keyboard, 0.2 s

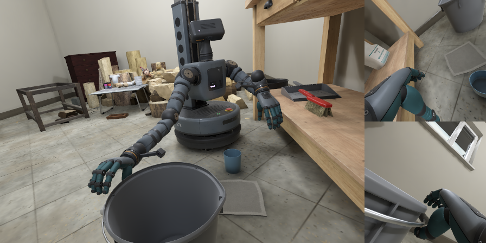R -227 323 419, -11 51 -85, -13 -86 -50, 66, tips 15 6 125, 21 87 126, 4 88 125, -12 88 122, -27 90 109. L 341 332 827, 3 100 0, -7 0 100, 96, tips 15 12 123, 21 -106 124, 4 -106 125, -13 -107 122, -28 -104 102. Camera 569, -4 32 95, 99 12 0

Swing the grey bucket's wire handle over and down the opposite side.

R> a3 r11 w1 x1
